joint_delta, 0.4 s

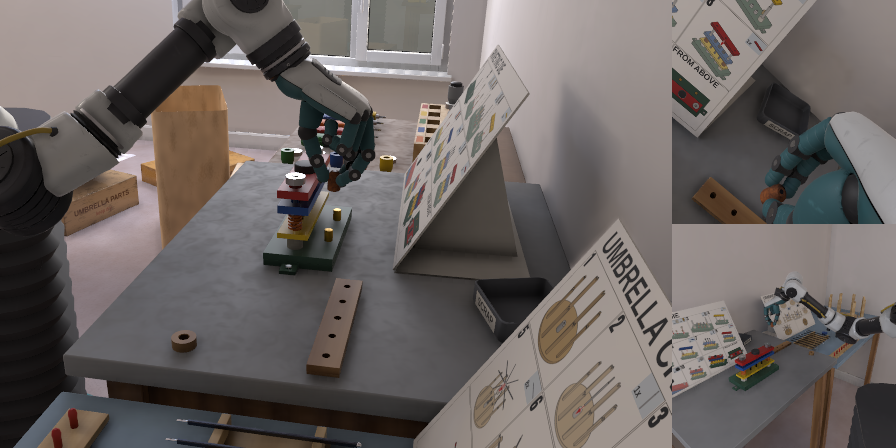R joints 36 52 105 40 -96 27, 518 -491 977, -1 0 -100, 94 -35 -1, 7, tips 16 34 124, 24 57 125, 6 56 125, -10 43 56, -22 41 51. Torso joints 258. Base. Camera 260 -1190 1232, 32 86 -40, 94 -34 3

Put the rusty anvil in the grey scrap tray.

R501498502498497500493t501512496i499493498m500494497r500500500l500500500 B501419559
